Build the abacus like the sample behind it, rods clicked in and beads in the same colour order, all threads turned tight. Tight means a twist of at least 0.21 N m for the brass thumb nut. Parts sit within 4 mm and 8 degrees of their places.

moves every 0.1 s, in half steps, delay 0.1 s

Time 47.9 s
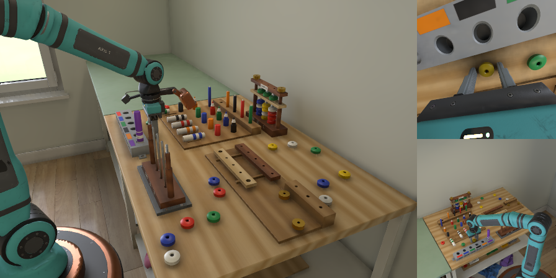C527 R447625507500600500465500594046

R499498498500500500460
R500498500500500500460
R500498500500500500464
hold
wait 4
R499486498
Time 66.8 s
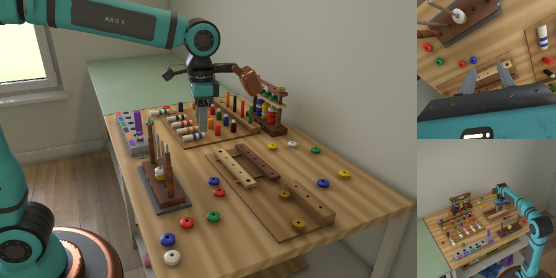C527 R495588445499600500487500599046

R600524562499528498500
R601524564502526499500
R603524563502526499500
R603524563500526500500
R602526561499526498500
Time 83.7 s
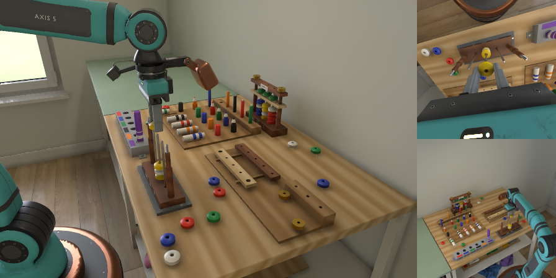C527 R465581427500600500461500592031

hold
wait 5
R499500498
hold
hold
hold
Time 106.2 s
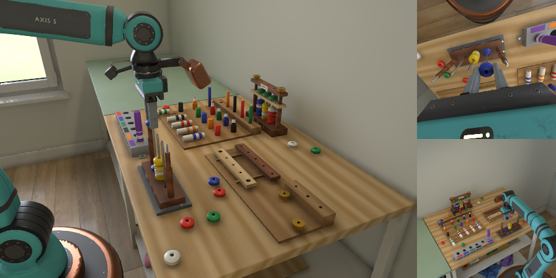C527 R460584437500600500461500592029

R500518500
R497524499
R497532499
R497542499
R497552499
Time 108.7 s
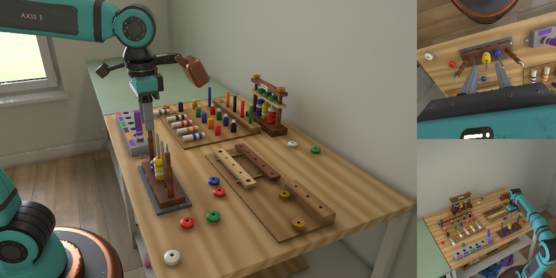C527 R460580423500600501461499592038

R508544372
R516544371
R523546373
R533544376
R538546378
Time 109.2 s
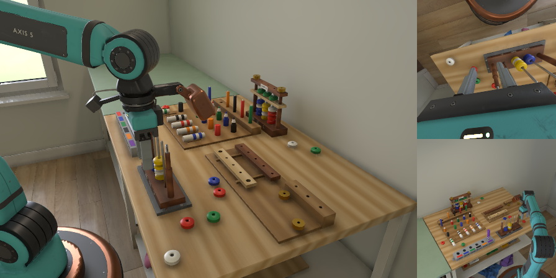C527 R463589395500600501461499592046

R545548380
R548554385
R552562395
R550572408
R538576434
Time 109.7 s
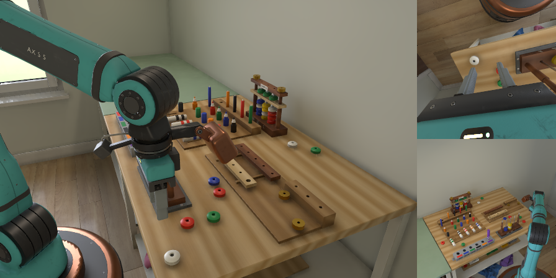C527 R474601370499600501461499592046

R525574457
R510558481
R504540492
hold
R498506501
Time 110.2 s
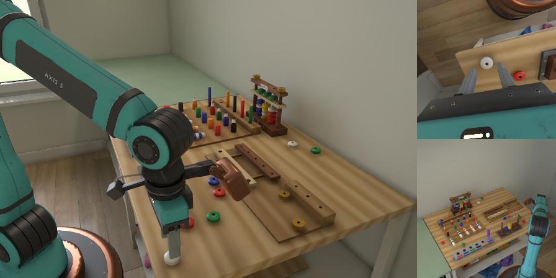C527 R478615362499600500461500592046

hold
hold
hold
R501508502
R501520502
R501532502
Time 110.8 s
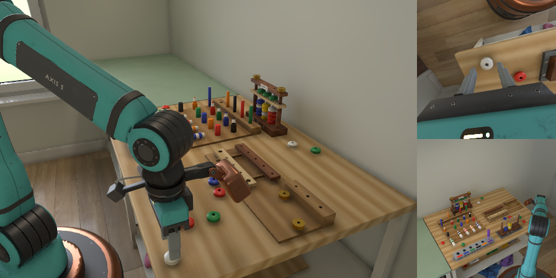C527 R478616362500600500461500592046

R498534501
R498530501
R498524501
R498516501
R498508501
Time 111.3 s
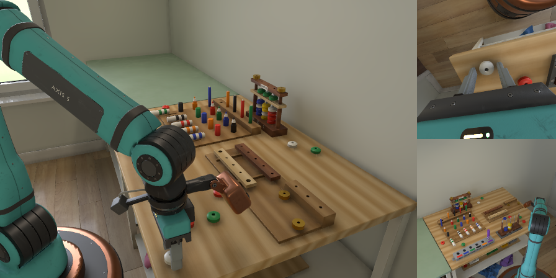C527 R479623362500600500461500592046

R498502501
hold
R498498501500500500460
R498498501500500500460
R498498501499500498460
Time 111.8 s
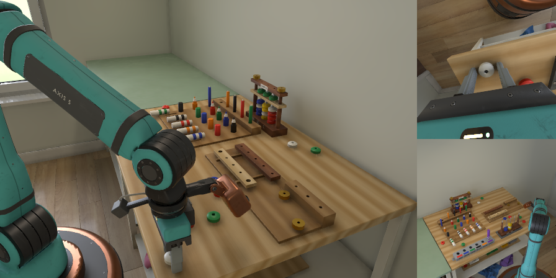C527 R479625362499600500461500592045

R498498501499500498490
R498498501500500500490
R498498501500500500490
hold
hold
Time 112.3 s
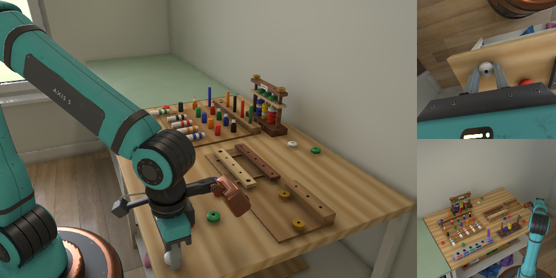C527 R479625362500600500461500592031

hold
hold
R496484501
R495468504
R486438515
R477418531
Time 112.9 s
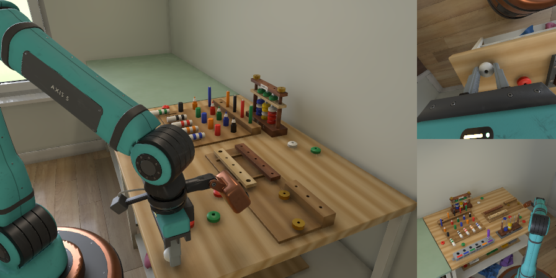C527 R479621363500600500461500592031

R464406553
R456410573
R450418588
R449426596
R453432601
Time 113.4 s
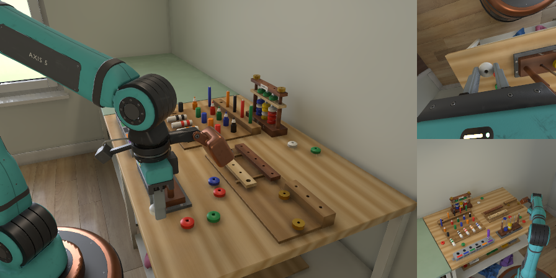C527 R470602377500600499461501592031

R457436606
R464436608
R467436611
R474436611
R481438613
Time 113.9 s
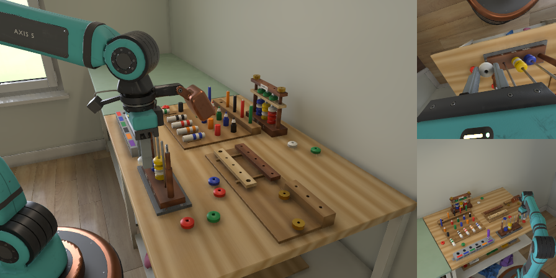C527 R462588401500600499461501592031

R488440615
R495444616
R498456615
R502474607
R505506585
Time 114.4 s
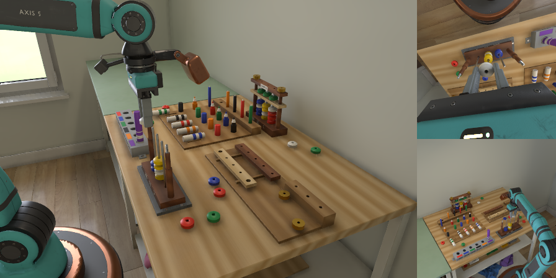C527 R460576427500600499461501592031

R505530557
R504540528
R501532510
hold
hold
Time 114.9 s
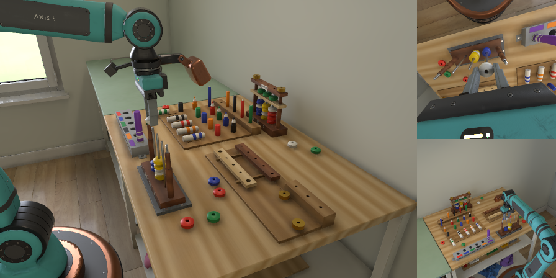C527 R460582437500600500461500592031

hold
R498504501
R498510501
R498514501
R499514498
R499514498
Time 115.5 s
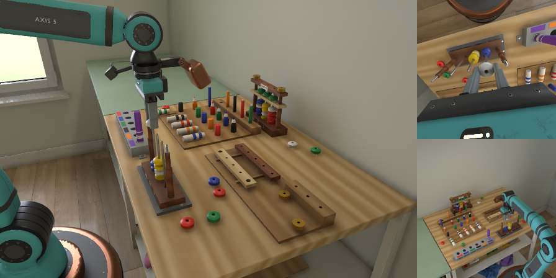C527 R460584437500600500461500592031

R497516499
R497524499
R497532499
R500544500
R498552501
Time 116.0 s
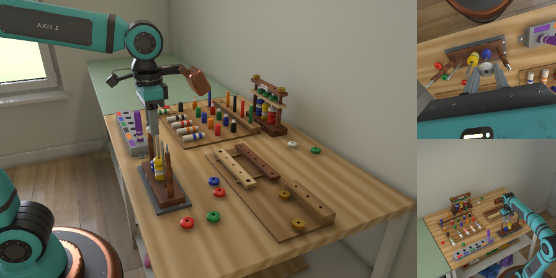C527 R460589437500600500461500592031

R498554501
R497550499
R499540498
R499528498500500500510
R497514499500500500507
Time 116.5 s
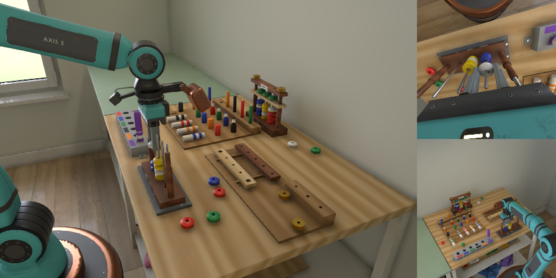C527 R460600437500600500461500592031

hold
R498498501
hold
hold
hold
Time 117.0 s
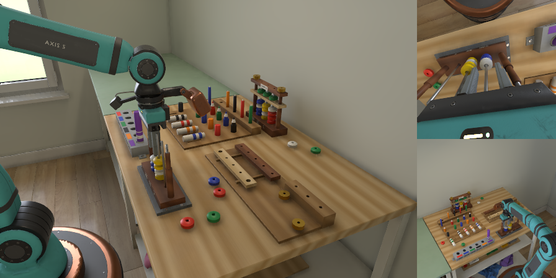C527 R460602437500600500461500592038

R497486499
R499468498
R499438498
R499416498
R499402498500498500500
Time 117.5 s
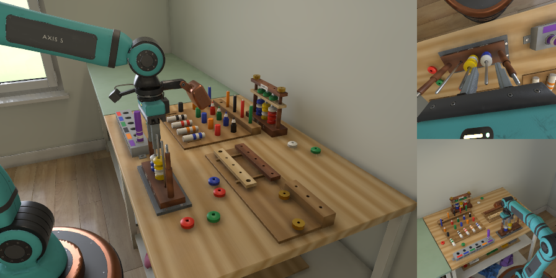C527 R461596437500600500461500592038

R504406499500496500500
R523436494500488500500
R547472490500480500500
R573510485500470500500
R587534482500462500500
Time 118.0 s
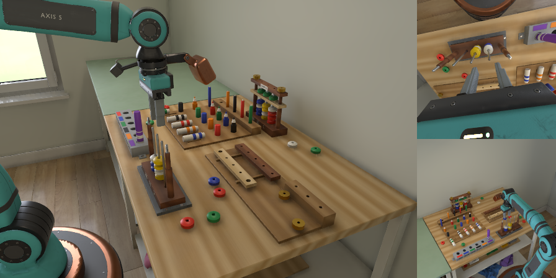C527 R466581436500600500454500589038

R593552480500458500500
R594562477500458500508
R595568479500458500500
R593574480500460500500
R583582481500464500500
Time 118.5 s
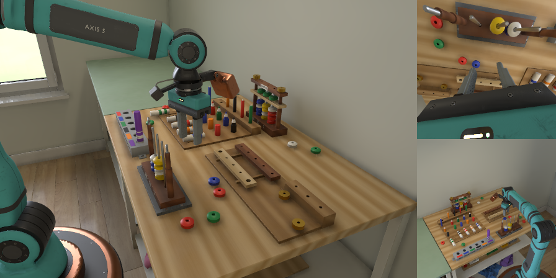C527 R487594431499600500428500569046

R569586484499470498500
R547582490501478497500
R528570494501486497500
R511550496
R502532499
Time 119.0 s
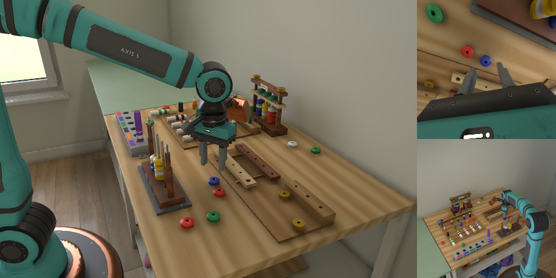C527 R500612429500600500416500554046

R498516501
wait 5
R498496501
hold
hold
R499506503500508500500
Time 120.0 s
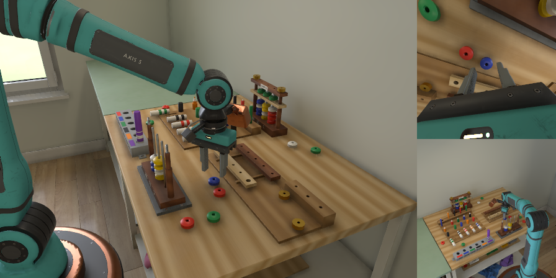C527 R501616429500600500416500554046

R499518503500514500500
R499530503
R498534501500506500500
R498532501
R498526501
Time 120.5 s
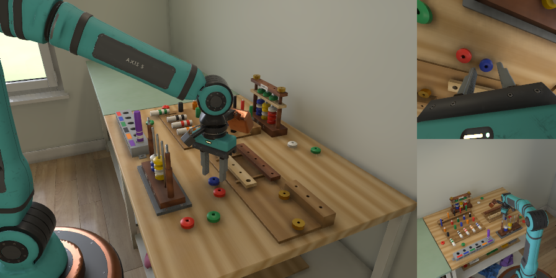C527 R501620429500600500419500559046

R498516501
R498508501
hold
hold
R498498501500500500460
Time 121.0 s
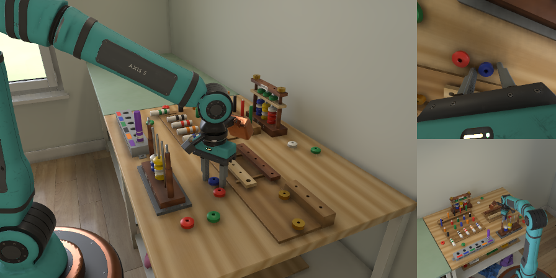C527 R501624429500600500419500559046

R498496501500500500460
R498496501500500500462
hold
R497498499
hold
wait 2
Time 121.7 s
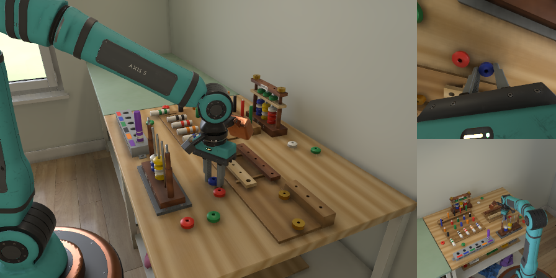C527 R501624429500600500419499559031

R498484501
R496466501500502500500
R484434503500506500500
R467410508500512500500
R446396510500518500500
R431392514500524500500
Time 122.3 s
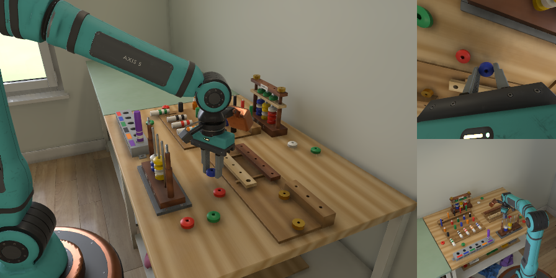C527 R499615429500600500421499562031

R419396516500530500500
R410400517500534500500
R406404516500534500500
R404408517500534500500
R403416520498536501500
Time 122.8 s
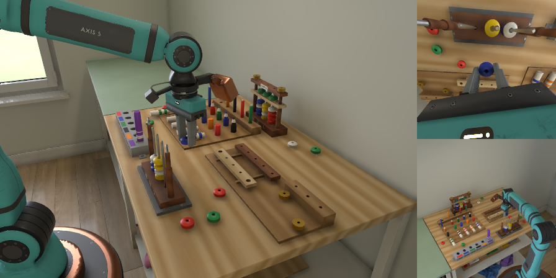C527 R481592433500600500438500578031

R407428518501536502500
R421458515501530502500
R440486511501522502500
R464510506
R484518503
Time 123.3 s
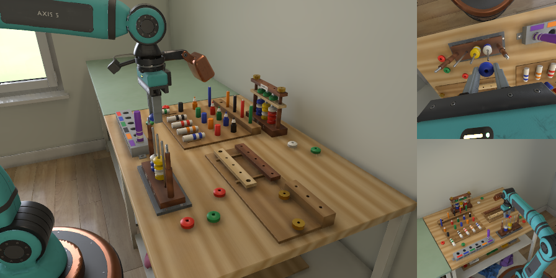C527 R462579436500600500459500591031

R494514500
R497506499
hold
hold
hold
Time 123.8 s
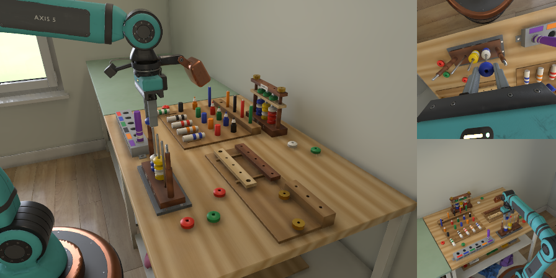C527 R460582437500600500460500592031

hold
hold
R499500498
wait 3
R499502498
R500508500
R500512500
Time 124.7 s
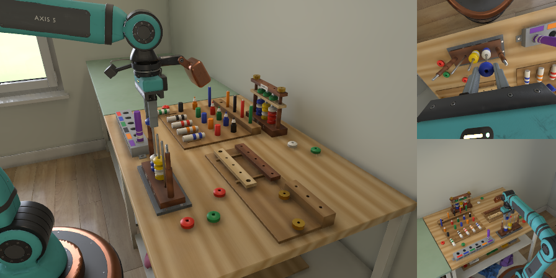C527 R460583437500600500460500592031

R500514500
R499514498
R497516499
R497524499
R497532499
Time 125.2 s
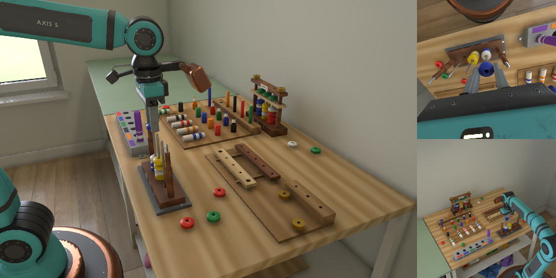C527 R461586437500600500460500592031

R497544499
R497552499
R497556499
R500552500
R500540500
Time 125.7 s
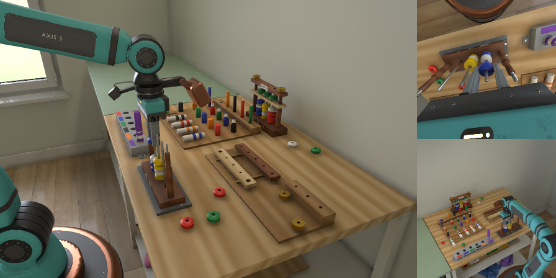C527 R460597437500600500460500592031

R498528501500502500510
R497514499499502498507
hold
hold
hold
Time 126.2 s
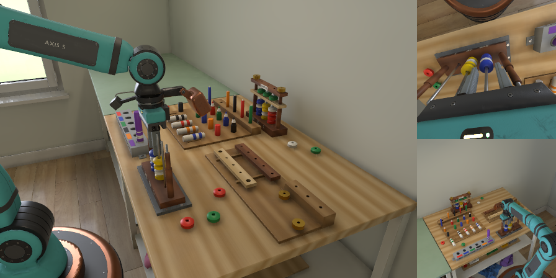C527 R460602437500600500461500592038

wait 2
R498484501
R498466501
R497434499
R499410498
R501398497
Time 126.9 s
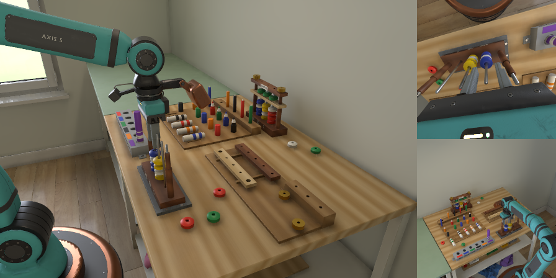C527 R460595437500600500461500592038

R507406495
R530438483
R556474472501498502500
R581516459
R596542453500498500508
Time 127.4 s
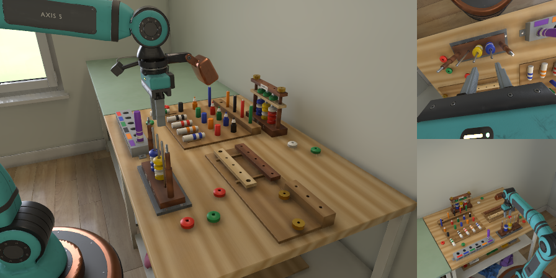C527 R467580434500600500461500592038

R599558450
R599562450
R597566451
R595572451500498500500
R586580457
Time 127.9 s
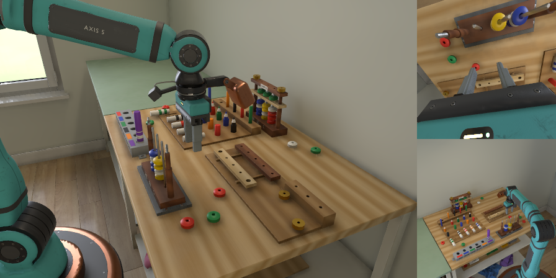C527 R490594423500600500460500592046

R576584463
R554580472
R532572482
R512554492
R503534497
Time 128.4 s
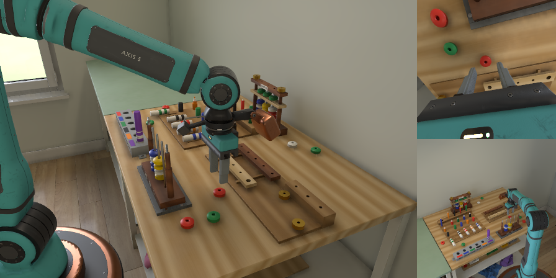C527 R504612416499600501459499591046

R500516500
hold
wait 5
R496496501
hold
hold
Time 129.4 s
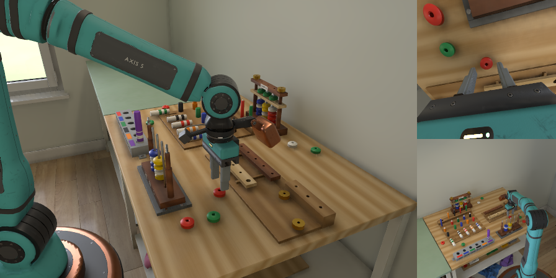C527 R504616416499600500459500591046

hold
R499508503
R501520502
R501532502
R500534500
